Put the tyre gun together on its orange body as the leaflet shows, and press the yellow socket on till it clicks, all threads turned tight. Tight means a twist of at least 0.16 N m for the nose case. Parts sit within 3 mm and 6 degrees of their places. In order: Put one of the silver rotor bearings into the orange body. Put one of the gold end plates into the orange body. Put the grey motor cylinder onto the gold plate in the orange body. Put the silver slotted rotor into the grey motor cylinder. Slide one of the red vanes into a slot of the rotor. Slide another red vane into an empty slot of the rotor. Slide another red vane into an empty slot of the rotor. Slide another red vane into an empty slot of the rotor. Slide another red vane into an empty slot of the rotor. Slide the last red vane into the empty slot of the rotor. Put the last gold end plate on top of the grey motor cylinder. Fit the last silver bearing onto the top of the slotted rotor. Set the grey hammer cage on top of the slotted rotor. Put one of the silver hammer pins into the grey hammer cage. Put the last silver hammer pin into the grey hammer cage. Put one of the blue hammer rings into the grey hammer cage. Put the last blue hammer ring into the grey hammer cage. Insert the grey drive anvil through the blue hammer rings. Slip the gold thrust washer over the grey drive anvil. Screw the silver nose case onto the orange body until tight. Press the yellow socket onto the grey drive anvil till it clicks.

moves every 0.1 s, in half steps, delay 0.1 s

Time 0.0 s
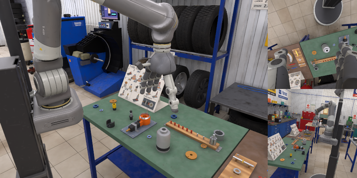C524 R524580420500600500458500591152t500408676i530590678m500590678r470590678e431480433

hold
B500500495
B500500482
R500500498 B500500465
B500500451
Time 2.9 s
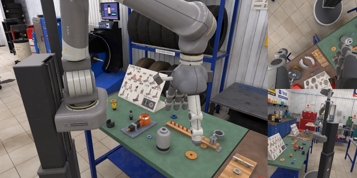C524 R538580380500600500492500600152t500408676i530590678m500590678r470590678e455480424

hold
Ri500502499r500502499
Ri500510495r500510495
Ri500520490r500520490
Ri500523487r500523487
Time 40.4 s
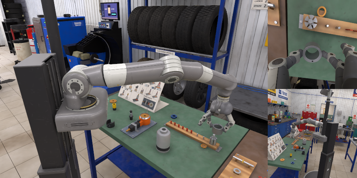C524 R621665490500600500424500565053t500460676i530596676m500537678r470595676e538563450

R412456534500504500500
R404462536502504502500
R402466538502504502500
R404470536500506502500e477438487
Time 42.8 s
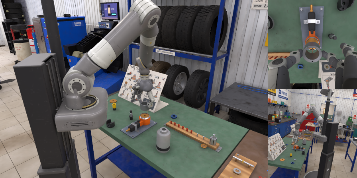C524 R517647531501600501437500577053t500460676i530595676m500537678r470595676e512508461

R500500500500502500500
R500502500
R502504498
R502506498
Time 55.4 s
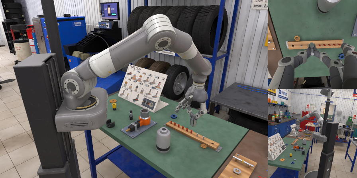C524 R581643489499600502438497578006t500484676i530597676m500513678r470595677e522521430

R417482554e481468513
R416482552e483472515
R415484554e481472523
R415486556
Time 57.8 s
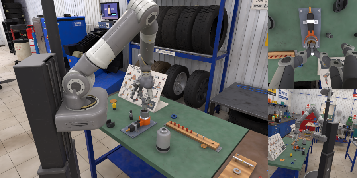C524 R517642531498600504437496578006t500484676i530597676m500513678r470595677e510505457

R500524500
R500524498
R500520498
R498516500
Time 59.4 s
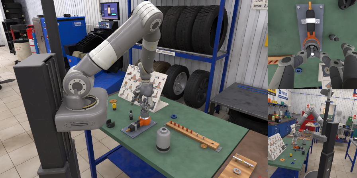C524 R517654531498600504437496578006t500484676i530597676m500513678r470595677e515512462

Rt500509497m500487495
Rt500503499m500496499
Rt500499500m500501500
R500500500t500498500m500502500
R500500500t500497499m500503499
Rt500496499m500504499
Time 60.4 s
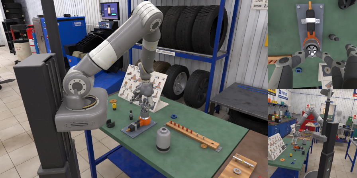C524 R517654531498600504437496578019t500477676i530610668m500520678r470611668e515512462

R500486500i500511491r500509493
R500478500i500508493r500506495
R500474498
R500476498500500500500i500502498
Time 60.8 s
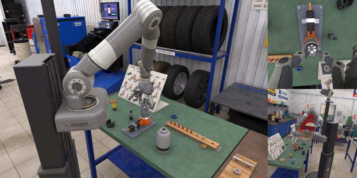C524 R517651532498600504437495578019t500477675i530623658m500520678r470623658e514510461

R500480500r500501499
R498488500
hold
hold
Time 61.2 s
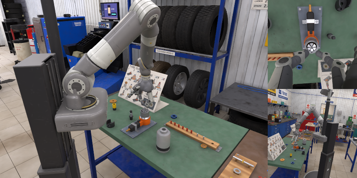C524 R517647531498600504437495577019t500477675i530624657m500520678r470624657e512507459

R510494498500506500500t500503500m500497500
R522488495500516500500t500502500i500500501m500496499r500499501
R540492492502530500500t500502500i500501500m500498500r500500499
R557502489502542502500t500502500i500499501m500496499r500499501
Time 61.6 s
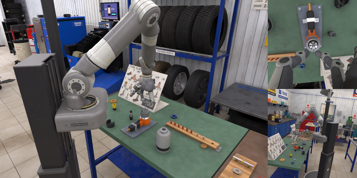C524 R520646531499600505444495583015t500479675i530625657m500518678r470624657e511507458

R569510485502554502500t500506498i500495504m500490497r500494505e517514487
R573516483502562502500t500501500i500500499m500498500r500501500e516516491
R573522483502566500500t500499501i500505496m500504502e514518499
R573526485502570500500i500505496m500506502
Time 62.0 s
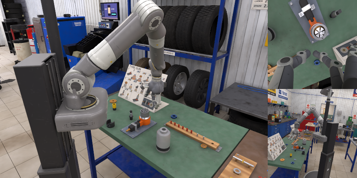C524 R536648527499600507485493599007t500482675i530618662m500513677r470622659e514509456

R571530487502570500500i500505496
R567536485502568498500i500504496
R561542487504566498500i500502498
R557548489504562498500i500503497
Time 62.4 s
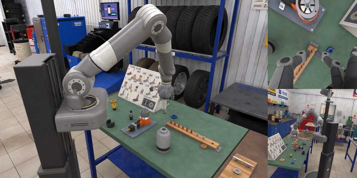C524 R551656524503600507538492592014t500480676i530622659m500517678r470624657e518514458

R542548492502552498500
R528546495500540496500
R512536499500524496500
R504522500502512498500
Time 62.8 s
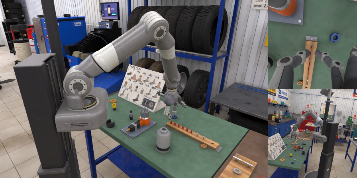C524 R560667522506600506569491572014t500480676i530622659m500518678r470624657e521521464

R500510498502506498500
hold
hold
hold
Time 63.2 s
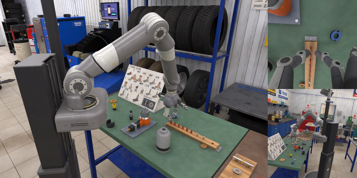C524 R560669522508599507572490568014t500480676i530622659m500518678r470624657e522522466

R500510500
R498520500
R498522502
R500518500
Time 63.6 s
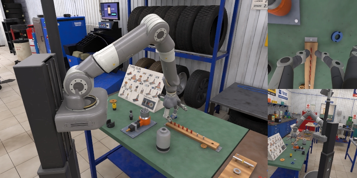C524 R560671522507599507572490569014t500480676i530622659m500518678r470624657e522524467

R500514498
R498512500
R498508500
R500506500
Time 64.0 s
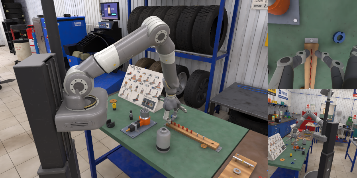C524 R560675522508599507572490569014t500480676i530622659m500518678r470624657e523526468

hold
hold
Rt500505500i500503497m500496500
Rm500495500
Rt500505500m500495500
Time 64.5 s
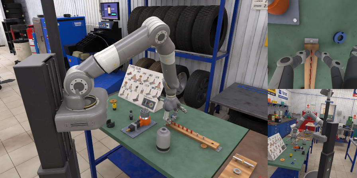C524 R560675522508599507572490569012t500481676i530622659m500517678r470624657e523526468

Rt500505500i500503497m500495500
Rt500505500m500495500
Rt500505500m500495500
Rt500502499i500503497m500496498
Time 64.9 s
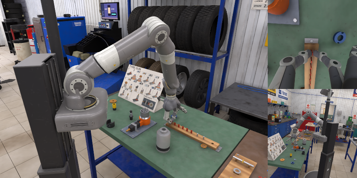C524 R560675522508599507572489569001t500487676i530621660m500511678r470624657e523526468

Rt500506497i500500499m500490495r500496504
Rt500509495i500496503m500485492r500493506
Rt500510495i500494505m500485493r500493506
Rt500510495i500495504m500484493r500492506
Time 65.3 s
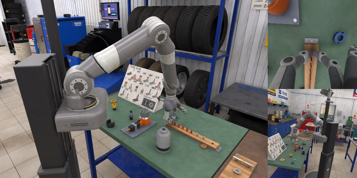C524 R560675522508599507572490569000t500488676i530616664m500509678r470621660e523526468

Rt500510496i500496503r500492506
Ri500496502r500492506
R500496500i500497502r500492505
R500494500i500498501r500493504
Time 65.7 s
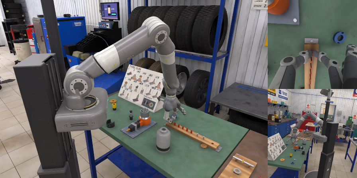C524 R560675522508599507572490569000t500488675i530610669m500509678r470612668e523526468

R500490500i500495503m500485493r500495503
R500486500i500496503r500494503
R500484500i500496502r500494503
R498480500
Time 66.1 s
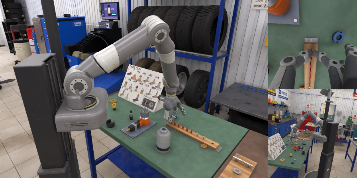C524 R560673522508599507572489569000t500488676i530606672m500509678r470604672e523525468

R500474500498500502500i500501499r500495502
R500468500i500498501e495486484
R500470500500500500500i500496502r500496502
R500474498
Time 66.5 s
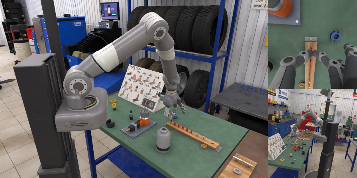C524 R560667523507600506572490569000t500488676i530604672m500509678r470597675e521522465

R500484500
R500494500i500497501
R500500500
Ri500497501
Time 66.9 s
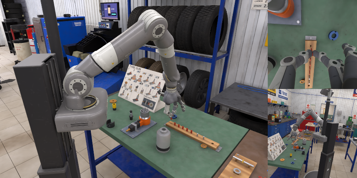C524 R560664522507600507572490569000t500488676i530599675m500509678r470595676e520519464

R498498500i500497501
R496484502
R490468502
R476450505
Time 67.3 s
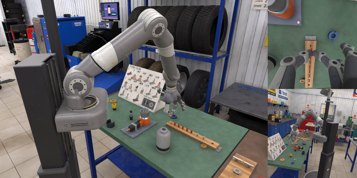C524 R559661523507600507572490569000t500488676i530595676m500509678r470595676e519518464

R459438510498500498500
R443432515
R429432521498502498500
R423438521498502496500
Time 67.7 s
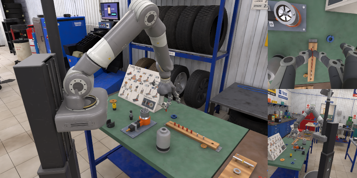C524 R549647525509599506572489569000t500488676i530595676m500509678r470595677e511507463

R417444522
R413456522498500498500
R409470522e447466514
R407494524498502498500e461480524
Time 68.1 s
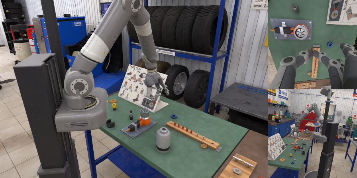C524 R530636530512599505572487568000t500488676i530595676m500509678r470595677e495495466

R415520522
R441544517498500500500
R468556509
R486548503500500500500
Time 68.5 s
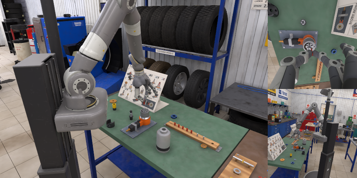C524 R514642535514599504572487568000t500488676i530595676m500509678r470595677e490493474

R494530500
R498514498
R500504500
hold
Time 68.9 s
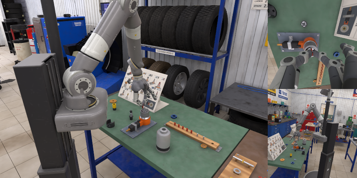C524 R513648535514599504573487568000t500488676i530595676m500509678r470595677e491497479

hold
R502502498
R504504496
R502506496
R500508498
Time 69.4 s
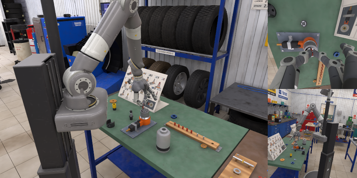C524 R513648535514599504573487568000t500488676i530595676m500509678r470595677e492497480

R500508500
R500508500
R500508500
R500508500
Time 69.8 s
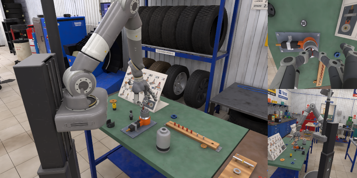C524 R513650534514599504572487568000t500488676i530595676m500509678r470595677e492498481

R500506500
R500504500
hold
hold
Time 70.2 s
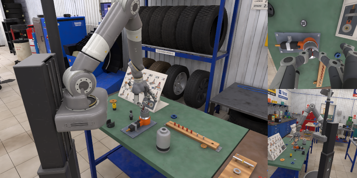C524 R513652534514599504573487568000t500488676i530595676m500509678r470595677e493499482

R500506498
R502512498
R502514498
R500510498t500508497m500489495
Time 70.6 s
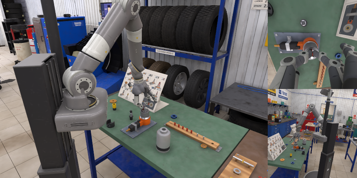C524 R514654534514599504572487568000t500488676i530595676m500509678r470595677e493499483

R500504500t500503499m500496499
R500502500t500499500m500501500
Rt500498500m500502500
Rt500496500m500503499
